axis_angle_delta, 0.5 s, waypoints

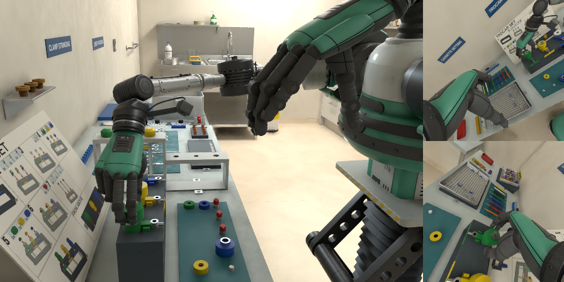R 551 76 159, 0 0 -100, 15 99 0, 49, tips 15 15 124, 24 79 125, 6 79 125, -10 40 66, -21 38 59. L 324 275 378, 0 0 -100, -100 0 0, 96, tips 15 12 123, 21 -106 124, 4 -106 125, -13 -107 122, -28 -104 102. Base. Camera 476 653 483, -11 -94 -32, -99 11 2

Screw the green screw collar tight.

right position: 0.1 -0.1 -0.1; rotation: 0.00 -0.08 -1.00 5.3; gripper: 2.0; thumb: 0.2 2.4 -0.5; index: -0.1 -1.4 -0.2; middle: 0.0 -1.4 -0.3; ring: 0.0 0.0 -0.2; little: 0.0 0.1 -0.1
left position: 0.0 0.0 0.0
base: 0.0 0.0 0.0
